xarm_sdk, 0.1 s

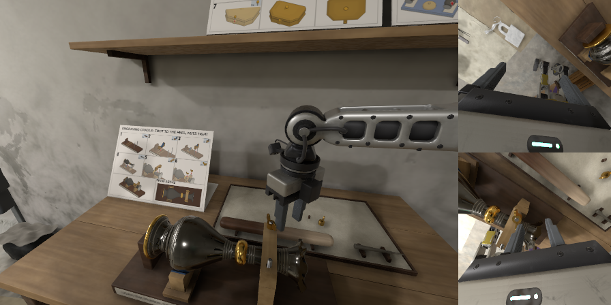R 412 -203 175, 1 0 -100, 35 -94 0, 43. L 381 299 308, 0 0 -100, 0 -100 0, 110. Base. Camera 131 -18 463, 90 -17 -39, -19 -98 0
right.set_servo_cartesian([412.1, -203.2, 175.1, 179.9, -0.6, 20.7])
right.set_gripper_position(334)
left.set_servo_cartesian([380.6, 299.3, 308.4, 179.9, 0.0, 0.1])
left.set_gripper_position(850)
base.move(0.0, 0.0, 0.0)

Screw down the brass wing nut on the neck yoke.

right.set_servo_cartesian([412.4, -186.1, 174.1, 180.1, -0.3, 21.0])
right.set_gripper_position(339)
left.set_servo_cartesian([380.4, 299.6, 308.4, 179.9, -0.1, 0.1])
base.move(-0.1, 0.0, 0.0)
